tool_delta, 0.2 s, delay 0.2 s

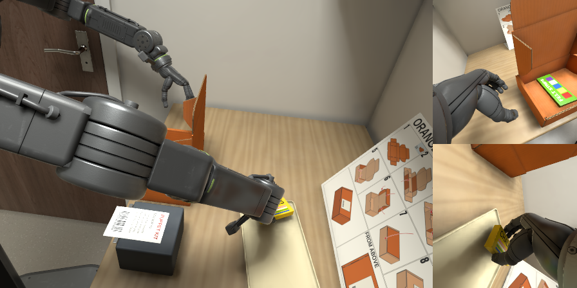R 161 550 483, 52 85 13, -26 1 97, 42, tips 13 11 105, 18 64 105, 3 66 106, -10 59 102, -23 60 91. L -88 472 807, -3 91 -42, -100 0 8, 46, tips 13 -10 104, 17 -68 105, 3 -69 105, -10 -69 102, -24 -70 92. Base. Camera 1442, 4 60 80, 100 -7 0

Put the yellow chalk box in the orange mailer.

R545488403503505506485t500518497i500487498m501494499r500500500l500500500 L501501500500500500499t500500500i500500500m500500500r500500500l500500500 B500500500
